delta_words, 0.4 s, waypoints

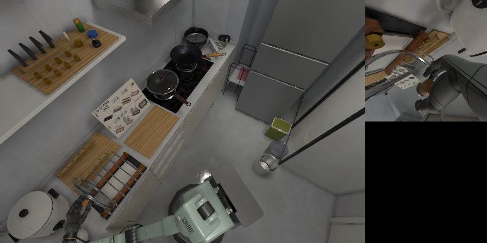R -610 1114 94, 47 -18 86, -75 44 50, 67, tips 19 13 149, 31 101 150, 8 99 150, -14 48 79. Base. Camera 2106, -3 87 50, 100 3 0

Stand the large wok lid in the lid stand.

R left 5 down 2 near 9 close 2t500500500i500495500m500500500r500500500 B500500500
